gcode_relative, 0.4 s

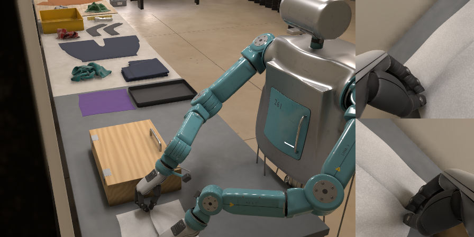R 607 -54 864, 2 0 -100, 100 -9 2, 0, tips 16 41 123, 21 55 124, 4 53 124. L 621 170 864, 1 0 -100, -100 8 -1, 0, tips 16 -42 123, 21 -56 125, 4 -54 123. Base. Camera 924 865 1736, -37 -79 -48, -91 42 0

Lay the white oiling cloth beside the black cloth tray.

T1 G91 G1 X0.4 Y0.1 Z10.7
T1 M100 (index) -0.6 -1.2 0.0
T2 G91 G1 X0.1 Y0.2 Z10.9
